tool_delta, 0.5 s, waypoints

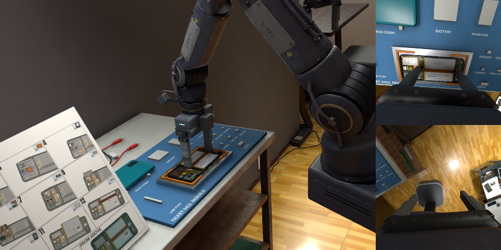R 375 292 1320, 0 100 0, 82 0 57, 110. L -25 511 1004, 0 100 0, 55 0 84, 90. Base. Camera 557, -4 39 92, 99 10 0

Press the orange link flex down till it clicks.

R499502500500500500500 L497499518500500499500 B500500500
